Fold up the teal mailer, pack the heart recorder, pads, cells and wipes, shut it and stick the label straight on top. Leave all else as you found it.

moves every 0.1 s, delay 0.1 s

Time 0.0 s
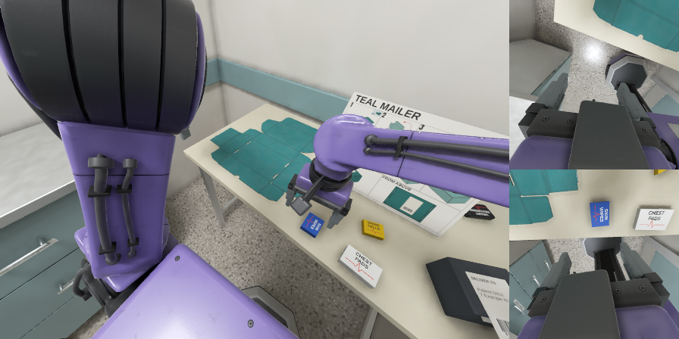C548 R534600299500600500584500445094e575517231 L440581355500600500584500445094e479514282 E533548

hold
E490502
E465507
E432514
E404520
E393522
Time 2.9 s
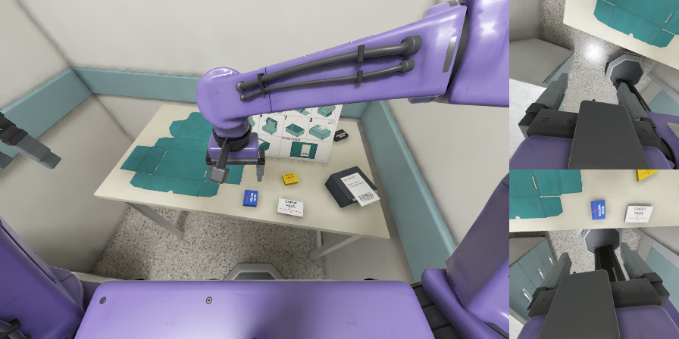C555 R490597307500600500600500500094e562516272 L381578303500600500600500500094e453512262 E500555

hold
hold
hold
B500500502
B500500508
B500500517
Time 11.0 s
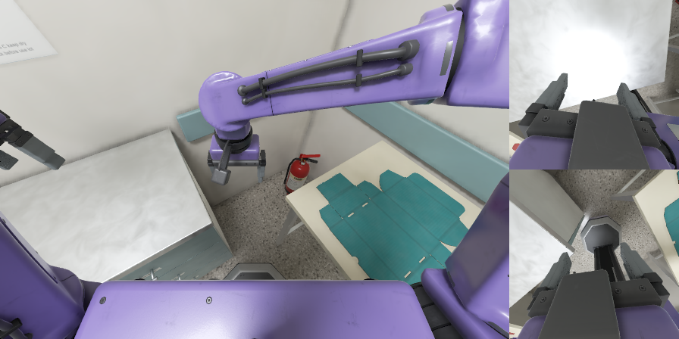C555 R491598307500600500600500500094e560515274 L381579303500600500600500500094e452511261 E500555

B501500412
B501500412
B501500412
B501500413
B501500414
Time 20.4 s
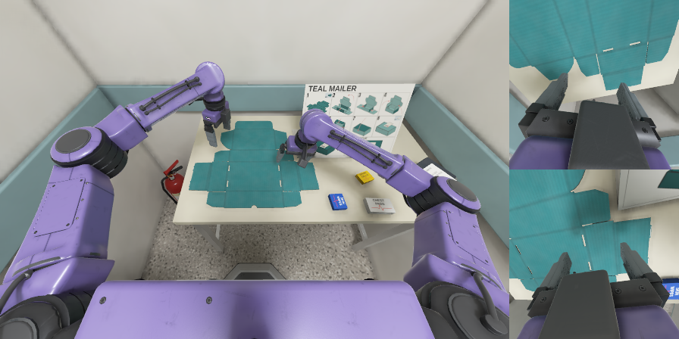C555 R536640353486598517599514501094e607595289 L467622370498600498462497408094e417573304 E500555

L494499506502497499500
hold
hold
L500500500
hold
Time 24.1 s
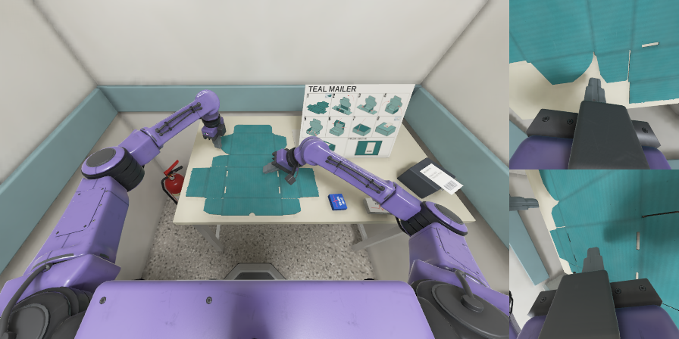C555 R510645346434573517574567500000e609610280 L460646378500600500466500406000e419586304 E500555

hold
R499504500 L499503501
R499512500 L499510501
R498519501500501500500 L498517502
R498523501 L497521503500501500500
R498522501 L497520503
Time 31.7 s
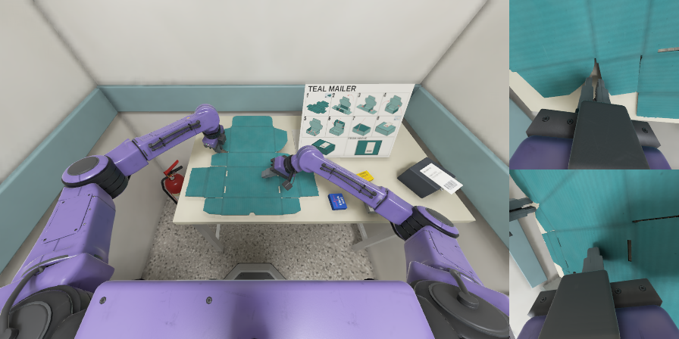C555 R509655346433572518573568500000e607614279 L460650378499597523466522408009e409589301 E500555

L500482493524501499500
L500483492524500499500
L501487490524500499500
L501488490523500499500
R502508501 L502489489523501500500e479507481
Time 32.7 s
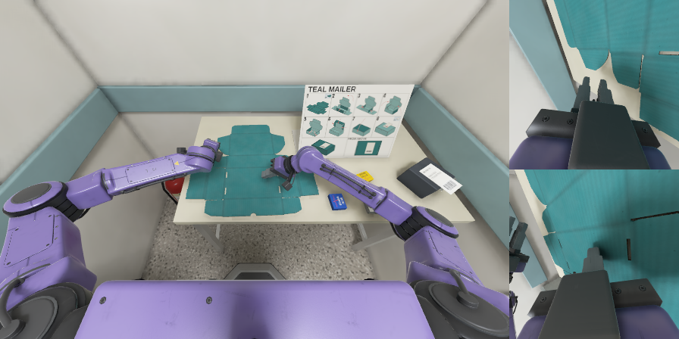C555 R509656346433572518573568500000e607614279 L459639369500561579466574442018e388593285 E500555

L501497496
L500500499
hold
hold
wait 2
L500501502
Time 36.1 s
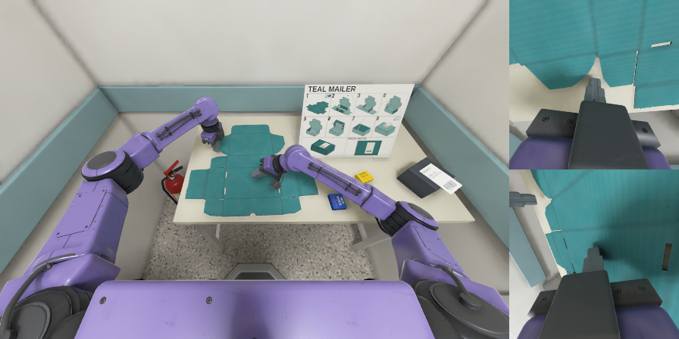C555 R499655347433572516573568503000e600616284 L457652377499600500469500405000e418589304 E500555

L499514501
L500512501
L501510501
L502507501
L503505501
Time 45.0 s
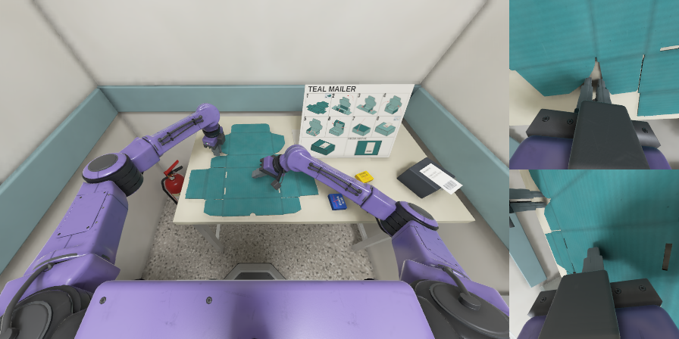C555 R499655346433572516573568503000e600616284 L458656377499600504469503405011e417590304 E500555

L500488499511500500500
L500486499513501500500
L500485498516501500500
L500485496518501500500
L500484495520500500500
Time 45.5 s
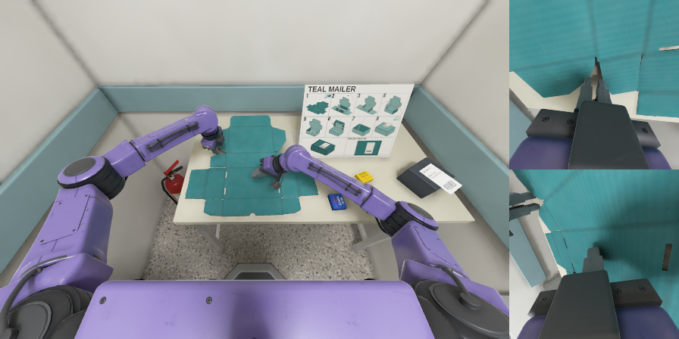C555 R499656346433572516573568503000e600616284 L458651377498597523469521407012e407589300 E500555

L500485493521500500500e470498482
L500485492522500500500e472501481
L500486491522501500500e474502481
L500486490523501500500e477505481
L501486488523501500500
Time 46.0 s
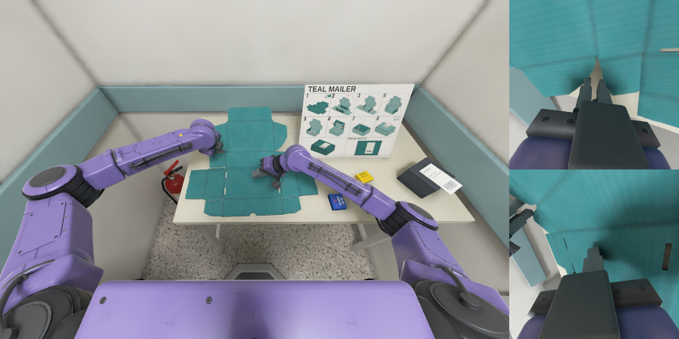C555 R499655346433572516573568503000e600616284 L458645374497585552469549419014e396588293 E500555

L501487487523501500500
L501488487523501500500
L501490487522501501500
L501492487519501501500
L501493489516501501500
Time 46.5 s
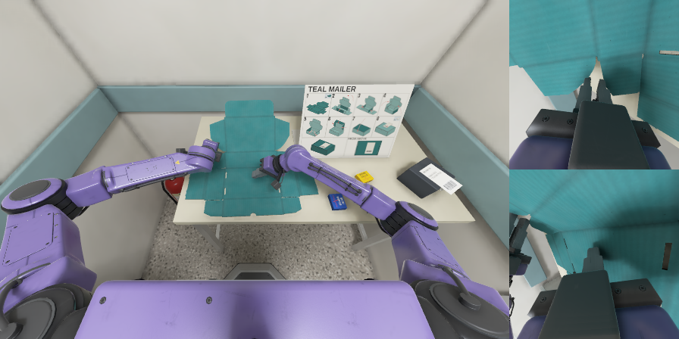C555 R499655346433572516573568503000e600616284 L458640368496562578468573440014e388591286 E500555

L501496492510502500500
hold
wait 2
L501501500
hold
hold
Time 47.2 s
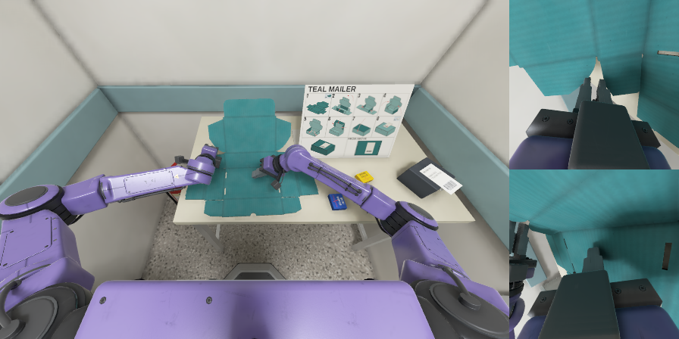C555 R499656346433572516573568503000e600616284 L458638366497552585468580450014e386592283 E500555

hold
hold
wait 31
L500507508488500501500
L500512516476500500493e512492515
L500517521466500500493e519489522
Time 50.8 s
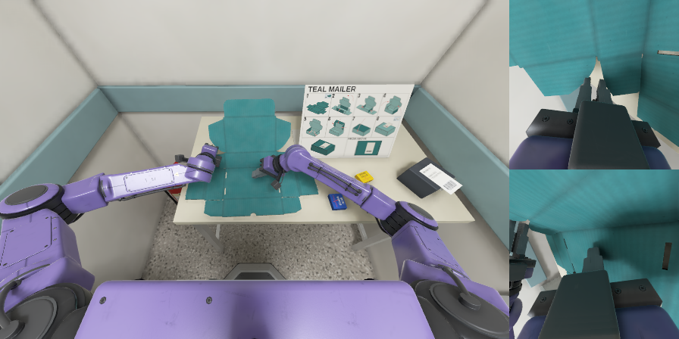C555 R499656347433572516573568503000e600616284 L458639367497557582468577445014e386592283 E500555

R501508500 L500517520465499497495
R502497498500501499500 L493512515472493491500
R505485495502503499500 L486507509480484484500
R518483484508508502500e529494478 L478503504485476479500
R531484473513514505500e545495457 L475499503487472477500
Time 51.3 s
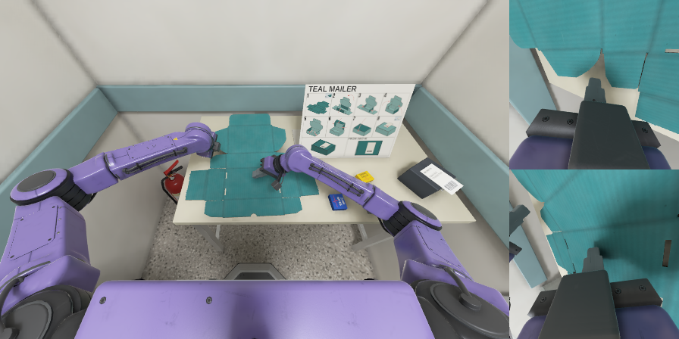C555 R500653345433572518574567502000e602615282 L455644373499585553482552416000e392588289 E500555

R542492463517517507500e553495438 L475499503487470476500
R544495461518518507500 L478500506488469475500
R538499467516515506500 L484502510488469475500
R527504475512511505500 L489503514488469475500e503504502
R516510484507506503500 L495504518488469475500e508506506
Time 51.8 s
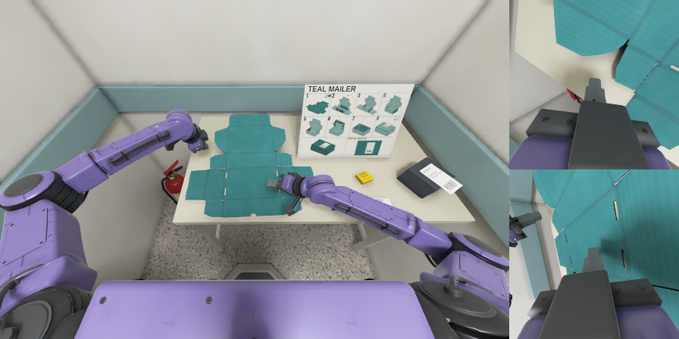C555 R516651332436560548568573501000e620612262 L446644376511592539535533412000e389587288 E500555

R508515492 L499505520488469475500e510508507
R503518497 L501505521489468475500e511508508
R501519499 L502504522489468475500e512508508
R500515499500500500500 L502504522489468475500
L502505523489469475500
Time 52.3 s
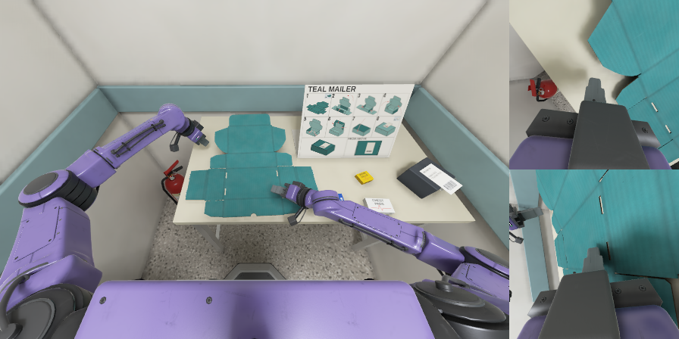C555 R519655330436555553566575503000e623612254 L446646384528590532577499436000e393590291 E500555

L502506524489469475500
L501507523488469475500
L502511518488470475500
L502516512487471475500e506517499
L502520507488475477500
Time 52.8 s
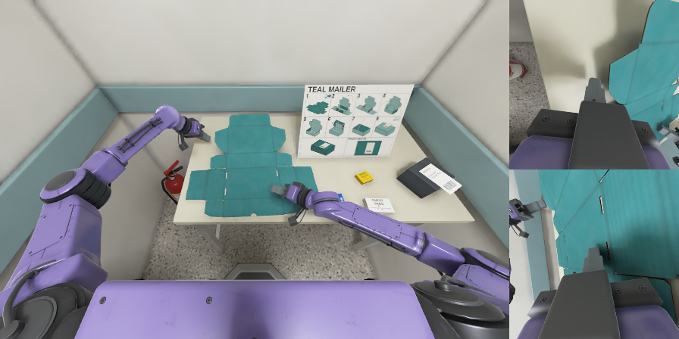C555 R519655330435553554565576504000e623612254 L447649392545583534589460477000e399593294 E500555

L501520504490480480500
L501514503494487487500
L501507502497493493500
hold
hold
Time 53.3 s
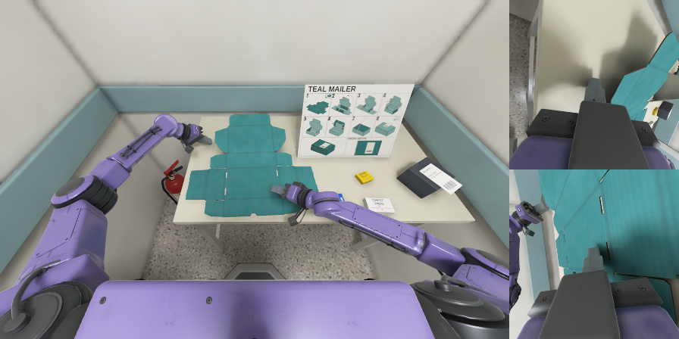C555 R519654330435553554565576504000e623612254 L447654394555575536580440503000e400599293 E500555

hold
L508501501500500495500
L517501501500500489500
L527501501500500483500
L532499501500500480500
L529491502501500481500
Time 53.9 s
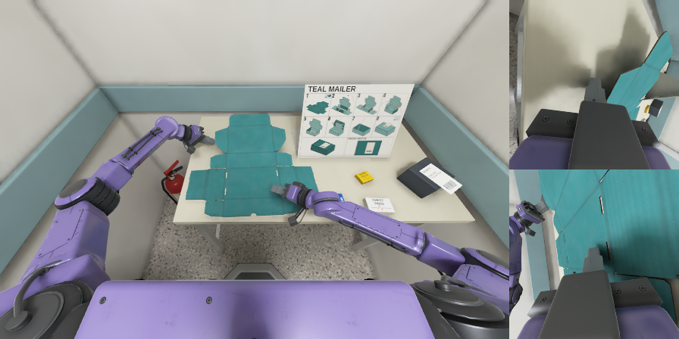C555 R519654330435553554565576504000e623612254 L452654393562570537574433503000e401601293 E500555

L521482502500500484500
L513471499499502489500
L507463493497505493500e494493499
L504457483494509496500
L503456471490513498500
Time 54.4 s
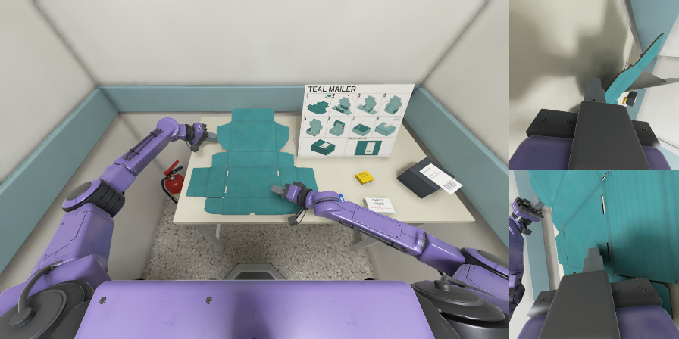C555 R519654330435553554565576504000e623612254 L460646393576555535558419502000e401603293 E500555

L503460461488517499500
L505464453486520500500
L510471446486521500500e489488496
L515476442486520500500
L520482439487518499500
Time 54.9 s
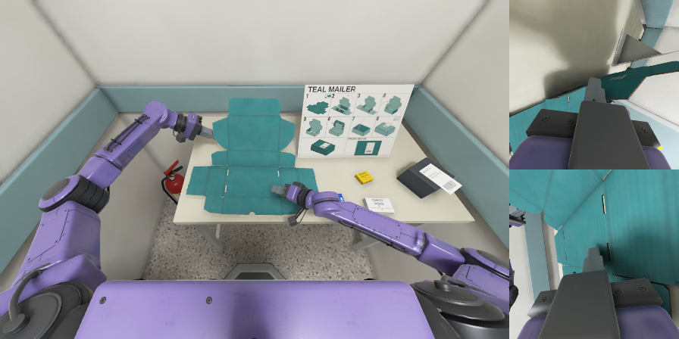C555 R519655330435553554565576504000e623612254 L462630377581557509557418502000e396596291 E500555

L523488437489515499500
L523496437492511499500e478501479
L519505438496506500500e473504471
L514514443499501500500e471505466
L509521449502497500500e471505462
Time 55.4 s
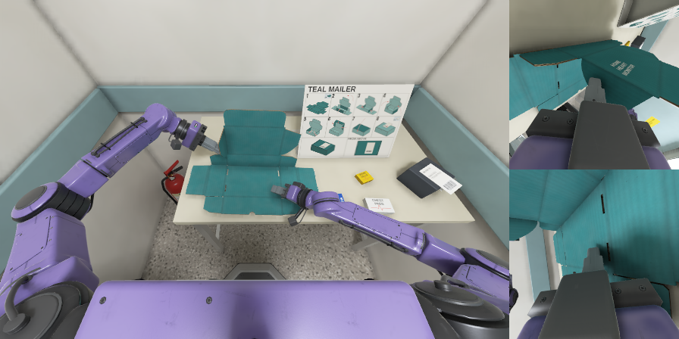C555 R519655330435553554565576504000e623612254 L470625351581557486557418502000e388595284 E500555

L506527456503495500500
L504526465504494500500
L502511487501498500500
L501494510498502499500
R500514500 L499480534496506499500
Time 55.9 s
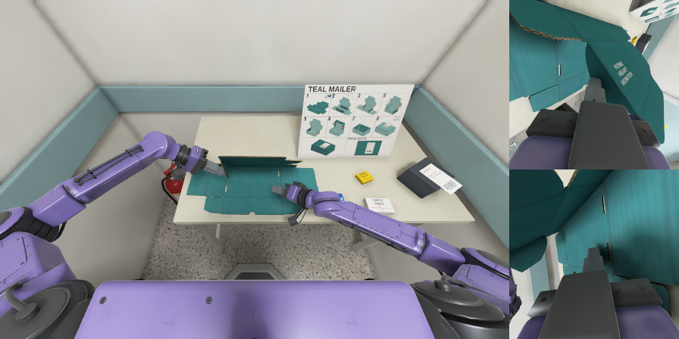C555 R519654330435553554565575504000e623612254 L473633334582557494558418502000e378596271 E500555

L496475549495507500500e529499540
L492478559e535498544
L487486564499502502500e536496541
L482497566503496504500e531495532
L477507566507491506500e525495524
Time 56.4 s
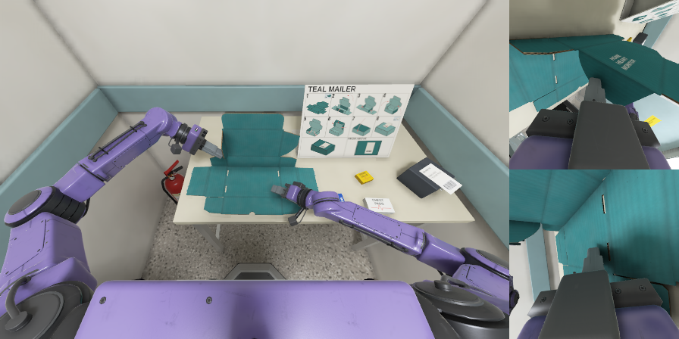C555 R519654330435553554565576504000e623612254 L470625352581557485558418502000e388595285 E500555

L475514562510487508500e517497514
L474519555512485510500
L469523543512485513500
L463527529511487516500
L460531508507492516500
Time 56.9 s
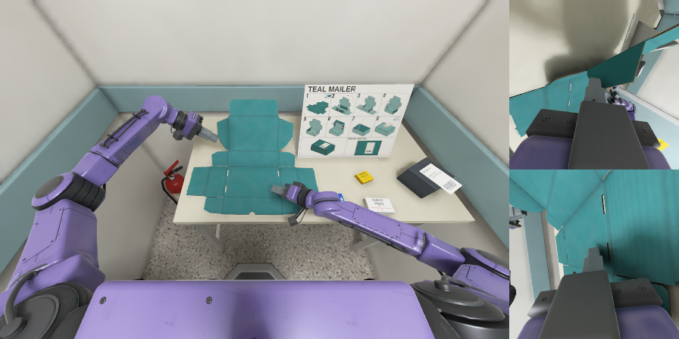C555 R519655330435553554565576504000e623612254 L461630374575566505566425502000e395594292 E500555

L463535488503496515500e479503482
L472534475498500511500
L481531470496502508500
L489521478496503504500
hold
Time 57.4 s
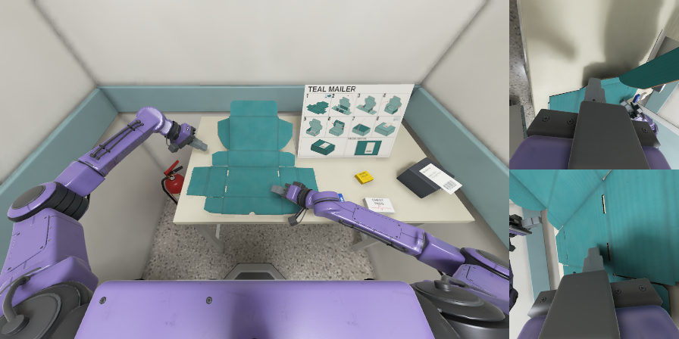C555 R519655330435553554565576504000e623612254 L448642371561578512579438503000e388594285 E500555

hold
L500502501
hold
hold
L506499517502499497500
L513496533504498494500
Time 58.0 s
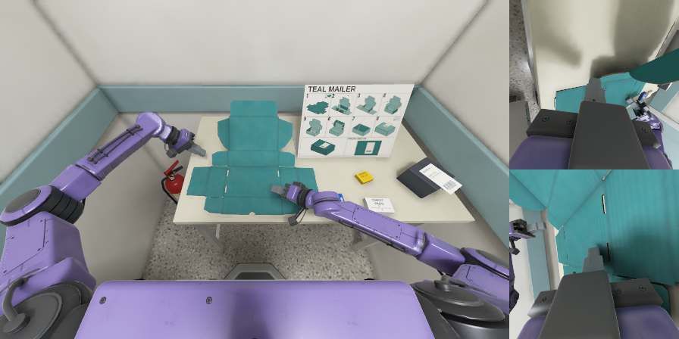C555 R519655330435553554565576504000e623612254 L446645367560579509580439503000e386594283 E500555

L521493551506497490500
L526491560507497488500e545509534
L531491556506497487500e549508532
L536491544505498487500e547508528
L540492525503499488500
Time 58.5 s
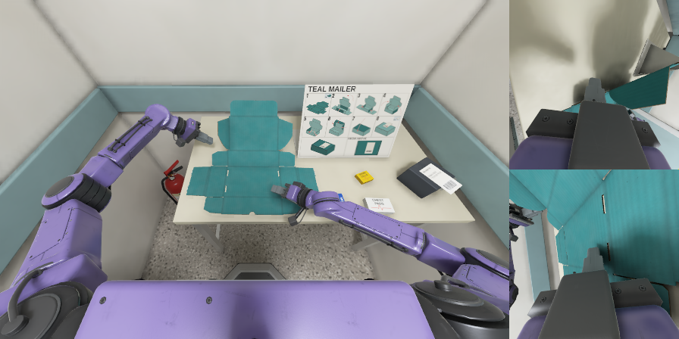C555 R519654330435553554565576504000e623612254 L454641385569570517571430501000e400596294 E500555

L542491509501500489500
L540489496498502491500
L535485486496504492500
L525478473493509495500
L514472461489514497500
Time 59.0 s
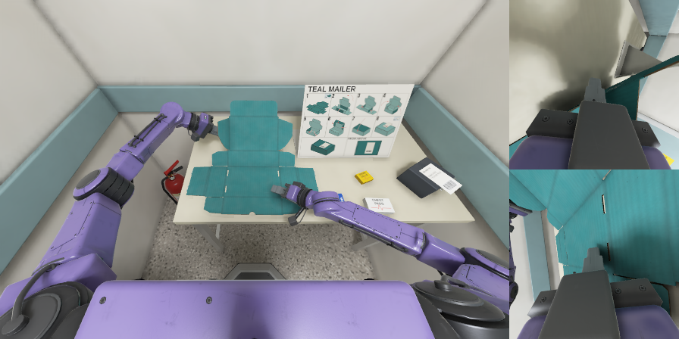C555 R519655330435553554565576504000e623612254 L470637388579559516560420499000e409598298 E500555

L508471451487518499500e487492495
L505474445486519500500
L506481441488517500500
L506488439490514500500
L505498438e467505475
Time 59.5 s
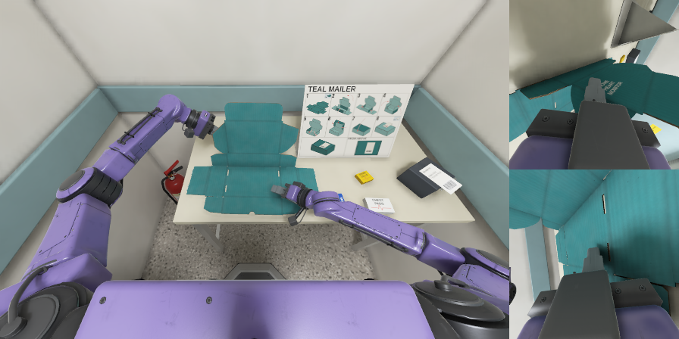C555 R519654330435553554565576504000e623612254 L475626369581558490558418500000e402595296 E500555

L503508440497504500500e463509467
L501517445500499500500
L500523451503496499500
L500527459504495499500
L499525467504495499500
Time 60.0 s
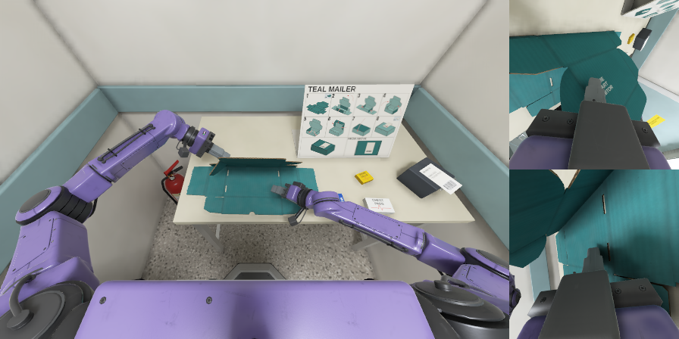C555 R519655330435553554565576504000e623612254 L476628345580557484558419500000e387597283 E500555

L497511488501498500500
L495493511498502500500e506500508
L492479534495506501500e521498527
L490474549495507501500
L489477558496505501500
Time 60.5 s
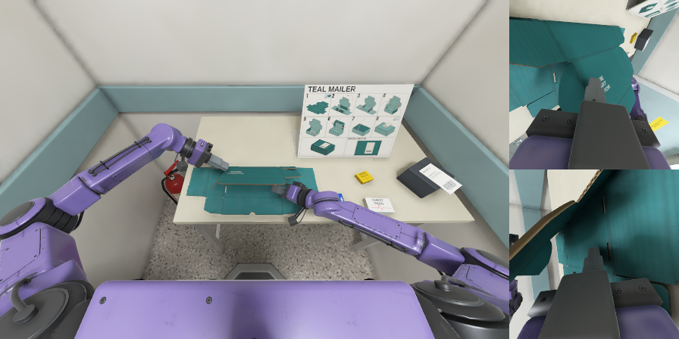C555 R519655330435553554565576504000e623612254 L475631341581557487557418499000e384598279 E500555

L488485562499502501500
L484496565503496503500e537491534
L480506566507491506500e532493526
L478514563510487508500
L477520556512485510500
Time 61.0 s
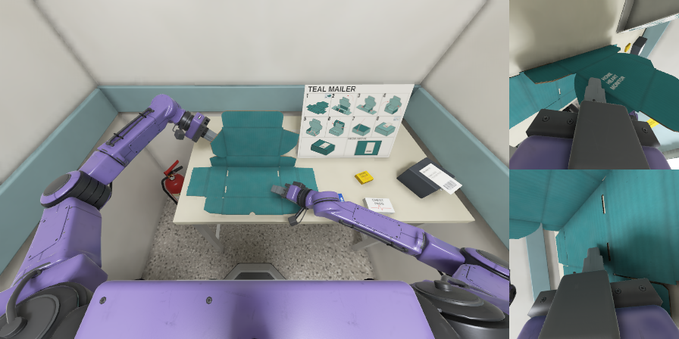C555 R519655330435553554565576504000e623612254 L469625365579559485560420499000e399594294 E500555

L472523544513485512500
L465527530512487515500
L461532510508492516500e481504486
L463535491504496515500e475505482
L471535476499500511500e475507480
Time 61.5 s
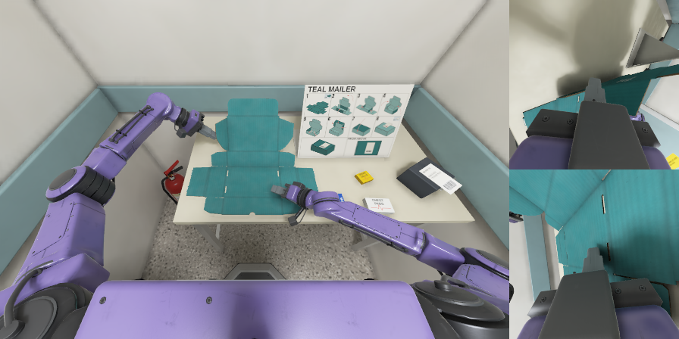C555 R519655330435553554565576504000e623612254 L457634381568572509573431499000e400593295 E500555

L479531471496503508500
L488521478
L495512488
hold
L500503500
